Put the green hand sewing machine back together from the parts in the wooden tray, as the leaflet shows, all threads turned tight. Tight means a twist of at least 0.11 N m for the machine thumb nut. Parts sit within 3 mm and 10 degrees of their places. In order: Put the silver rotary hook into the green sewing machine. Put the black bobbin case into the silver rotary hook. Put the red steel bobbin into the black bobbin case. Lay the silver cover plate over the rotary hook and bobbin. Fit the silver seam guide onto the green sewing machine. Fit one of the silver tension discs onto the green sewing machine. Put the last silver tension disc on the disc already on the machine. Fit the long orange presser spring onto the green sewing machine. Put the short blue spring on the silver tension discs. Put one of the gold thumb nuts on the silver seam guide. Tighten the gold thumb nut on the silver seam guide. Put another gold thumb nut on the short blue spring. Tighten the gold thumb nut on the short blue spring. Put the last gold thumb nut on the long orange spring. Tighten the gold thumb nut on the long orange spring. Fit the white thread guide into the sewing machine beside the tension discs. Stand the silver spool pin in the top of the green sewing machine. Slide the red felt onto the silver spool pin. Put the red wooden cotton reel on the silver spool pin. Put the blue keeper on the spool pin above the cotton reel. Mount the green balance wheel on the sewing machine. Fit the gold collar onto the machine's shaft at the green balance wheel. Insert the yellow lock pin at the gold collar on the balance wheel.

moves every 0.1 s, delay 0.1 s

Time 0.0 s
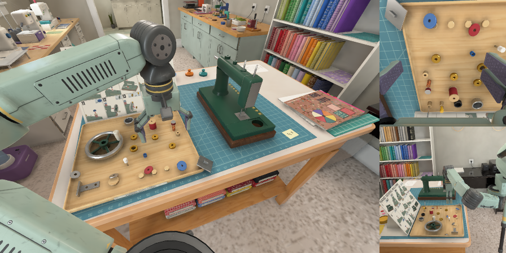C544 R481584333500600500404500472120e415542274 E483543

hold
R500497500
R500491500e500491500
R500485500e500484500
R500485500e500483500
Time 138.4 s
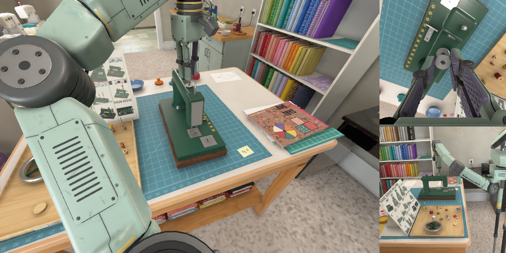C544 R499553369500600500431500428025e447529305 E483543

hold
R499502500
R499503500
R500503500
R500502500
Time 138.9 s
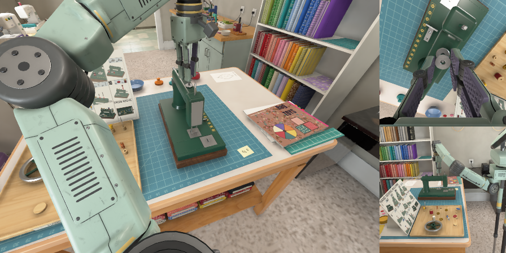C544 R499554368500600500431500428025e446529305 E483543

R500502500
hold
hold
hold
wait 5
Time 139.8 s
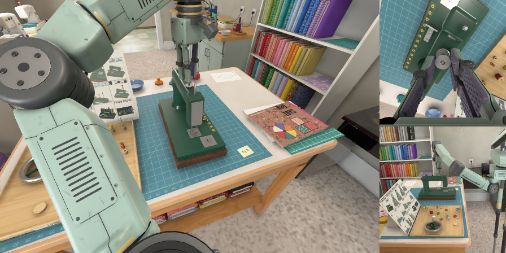C544 R499554368500600500431500428025e446529305 E483543

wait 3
R500506500
R500512500
R500513500
R500509500
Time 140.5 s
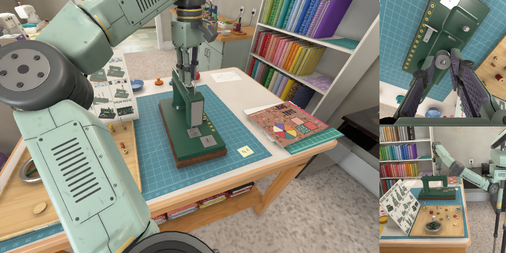C544 R499558368499600500431500428025e444531305 E483543

hold
R500501500
hold
hold
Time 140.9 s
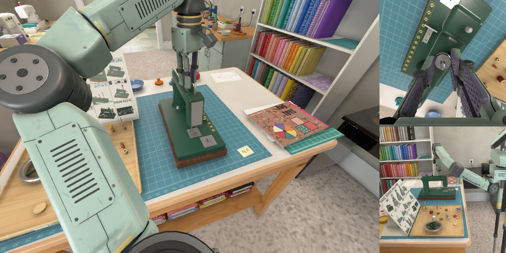C544 R499559368500600500431500428025e444532305 E483543

R500500500500500500510
R500500500500500500508
hold
hold
hold
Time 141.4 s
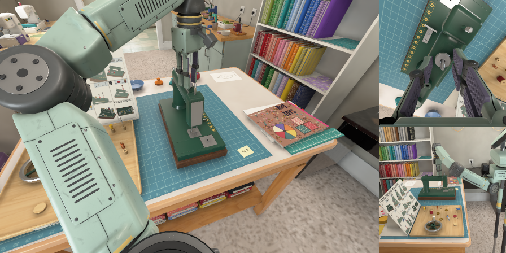C544 R499559368500600500431500428033e444532305 E483543

hold
hold
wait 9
R493489505500501500500
R485481510501503499500
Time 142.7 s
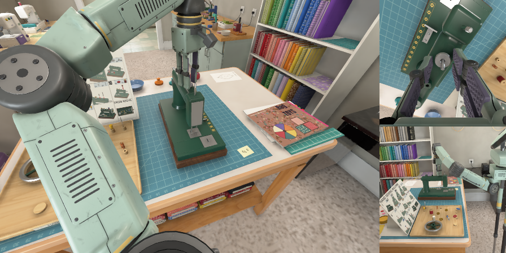C544 R499559369499600500431500428033e444531305 E483543

R471488515502506499500
R458501518502508500500
R451510511500510501500
R450515500500511502500
